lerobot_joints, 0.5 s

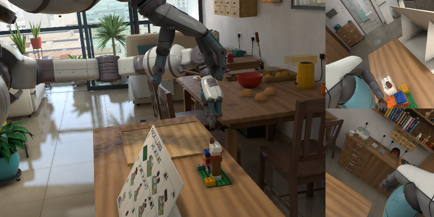R joints 16 123 22 119 102 -57 44, 603 -348 499, 0 0 -100, 100 0 0, 119, tips 21 -14 152, 30 130 154, 6 130 155. L joints 99 35 -73 77 106 -73 -50, 804 89 210, -1 0 -100, -5 100 0, 2, tips 21 -41 153, 25 -71 155, 9 -56 78. Torso joints 492. Base. Camera 391 -1149 684, 17 94 -30, 98 -21 -7
{"right_j1.pos": 16.3, "right_j2.pos": 123.4, "right_j3.pos": 21.8, "right_j4.pos": 119.0, "right_j5.pos": 101.5, "right_j6.pos": -57.5, "right_j7.pos": 43.8, "right_grip.pos": 100, "right_thumb_x.pos": 21.3, "right_thumb_y.pos": -13.6, "right_thumb_z.pos": 151.9, "right_index_x.pos": 29.9, "right_index_y.pos": 129.6, "right_index_z.pos": 153.6, "right_middle_x.pos": 5.7, "right_middle_y.pos": 130.3, "right_middle_z.pos": 154.5, "left_j1.pos": 99.2, "left_j2.pos": 34.8, "left_j3.pos": -72.7, "left_j4.pos": 76.6, "left_j5.pos": 105.7, "left_j6.pos": -73.1, "left_j7.pos": -50.1, "left_grip.pos": 2, "left_thumb_x.pos": 21.4, "left_thumb_y.pos": -40.5, "left_thumb_z.pos": 152.8, "left_index_x.pos": 24.7, "left_index_y.pos": -70.9, "left_index_z.pos": 154.6, "left_middle_x.pos": 8.8, "left_middle_y.pos": -55.7, "left_middle_z.pos": 78.4, "t1.pos": 492.3, "forward.pos": 0.0, "left.pos": 0.0, "turn_left.pos": 0.0}

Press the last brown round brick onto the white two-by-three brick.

{"right_j1.pos": 16.3, "right_j2.pos": 123.4, "right_j3.pos": 21.8, "right_j4.pos": 119.0, "right_j5.pos": 101.6, "right_j6.pos": -57.4, "right_j7.pos": 43.9, "right_grip.pos": 100, "right_thumb_x.pos": 21.2, "right_thumb_y.pos": -13.5, "right_thumb_z.pos": 151.9, "right_index_x.pos": 30.0, "right_index_y.pos": 129.5, "right_index_z.pos": 153.6, "right_middle_x.pos": 5.7, "right_middle_y.pos": 130.2, "right_middle_z.pos": 154.5, "left_j1.pos": 99.0, "left_j2.pos": 29.4, "left_j3.pos": -73.1, "left_j4.pos": 74.4, "left_j5.pos": 105.4, "left_j6.pos": -73.6, "left_j7.pos": -51.9, "left_grip.pos": 0, "left_thumb_x.pos": 22.4, "left_thumb_y.pos": -52.1, "left_thumb_z.pos": 149.7, "left_index_x.pos": 26.1, "left_index_y.pos": -59.6, "left_index_z.pos": 150.4, "left_middle_x.pos": 8.8, "left_middle_y.pos": -55.7, "left_middle_z.pos": 78.2, "t1.pos": 492.6, "forward.pos": 0.0, "left.pos": -0.1, "turn_left.pos": 0.0}
